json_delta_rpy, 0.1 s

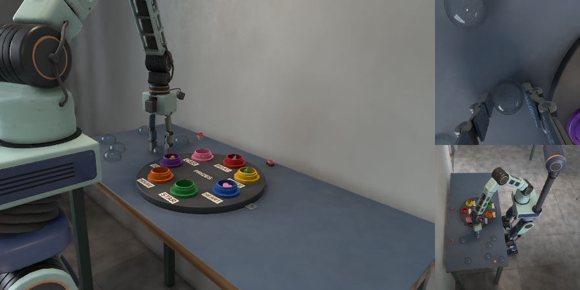R 453 222 26, 0 0 -100, 24 -97 0, 50. Base. Camera -154 -673 412, 66 68 -33, 73 -69 4

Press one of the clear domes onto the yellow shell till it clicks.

{"arm": {"position": {"x": 1.1, "y": -6.7, "z": 10.3}, "rotation": {"roll": 0.0, "pitch": 0.0, "yaw": -0.3}, "grip": 0.30}}
